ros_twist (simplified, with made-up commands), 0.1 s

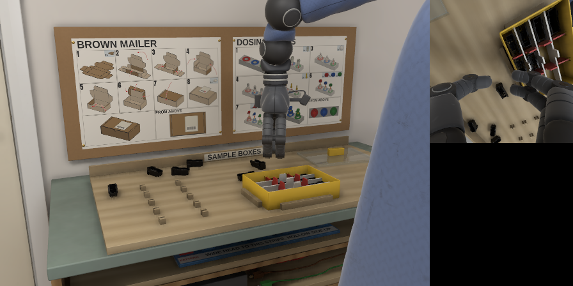R 691 -116 84, -2 1 -100, -83 56 2, 34, tips 0 -29 159, 15 28 160, -15 28 160. Base. Camera -125 426 364, 88 -41 -25, -42 -91 -1

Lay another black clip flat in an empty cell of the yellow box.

twist: {linear: {x: 0.085, y: -0.015, z: 0.002}, angular: {x: -0.04, y: -0.06, z: -0.69}}
gripper: {position: 0.035}
thumb: {thumb_x: 0.000, thumb_y: 0.000, thumb_z: 0.000}
index: {index_x: 0.000, index_y: 0.000, index_z: 0.000}
middle: {middle_x: 0.000, middle_y: 0.000, middle_z: 0.000}
cmd_vel: {linear: {x: 0.000, y: 0.000}, angular: {z: 0.00}}
